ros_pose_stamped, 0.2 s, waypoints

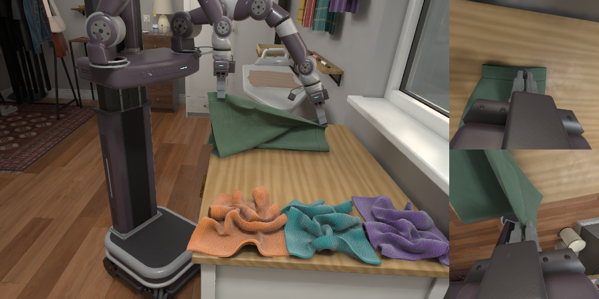R 353 49 379, 1 1 -100, 54 -84 0, 11. L 632 351 264, 38 12 -92, 45 -89 8, 7. Base. Camera 996 -826 680, -52 74 -43, 81 59 3
right_pose: {position: {x: 0.3535, y: 0.0490, z: 0.3789}, orientation: {x: -0.960, y: -0.281, z: -0.005, w: 0.002}}
right_gripper: {position: 0.0107}
left_pose: {position: {x: 0.6320, y: 0.3505, z: 0.2638}, orientation: {x: -0.950, y: -0.237, z: -0.205, w: 0.011}}
left_gripper: {position: 0.0071}
base: {forward: 0.0000, left: 0.0000, turn_left: 0.000}

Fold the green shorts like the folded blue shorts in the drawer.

right_pose: {position: {x: 0.3551, y: 0.0473, z: 0.3790}, orientation: {x: -0.959, y: -0.285, z: -0.005, w: 0.001}}
right_gripper: {position: 0.0057}
left_pose: {position: {x: 0.6330, y: 0.3506, z: 0.2646}, orientation: {x: -0.949, y: -0.239, z: -0.207, w: 0.011}}
left_gripper: {position: 0.0043}
base: {forward: -0.0018, left: 0.0027, turn_left: -0.003}
